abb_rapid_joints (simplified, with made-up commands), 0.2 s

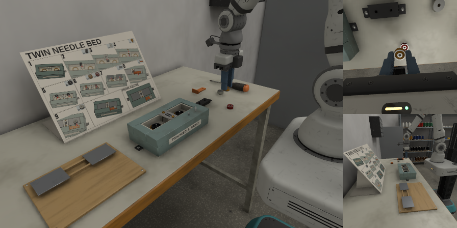R joints 14 10 133 -1 37 -10, 410 -87 895, 0 -1 -100, -6 -100 1, 24. Torso joints 436. Base. Camera 38 640 1229, 58 -65 -49, -76 -65 -4
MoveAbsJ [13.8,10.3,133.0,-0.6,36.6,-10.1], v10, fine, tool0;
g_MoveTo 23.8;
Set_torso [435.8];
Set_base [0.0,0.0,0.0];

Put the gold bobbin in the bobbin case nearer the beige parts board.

MoveAbsJ [5.6,10.0,132.0,0.1,37.9,-2.5], v300, fine, tool0;
g_MoveTo 0.0;
